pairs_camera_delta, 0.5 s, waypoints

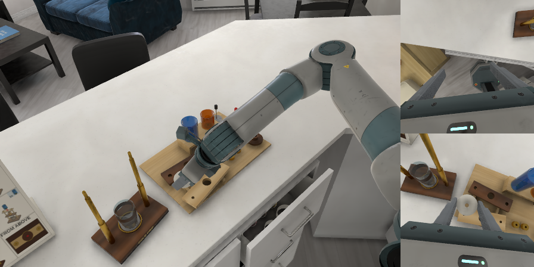R -48 128 896, -38 42 82, 54 -62 57, 58. L -334 353 465, 7 71 70, 54 -62 58, 128. Base. Camera 829, -7 -71 -70

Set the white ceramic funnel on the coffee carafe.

R: position x=-99 y=+60 z=-76 rotation rx=+0.1 ry=+1.1 rz=+1.6 grip=-3 | L: position x=+0 y=+0 z=+0 | base forward=+0 left=+0 turn_left=+0.0
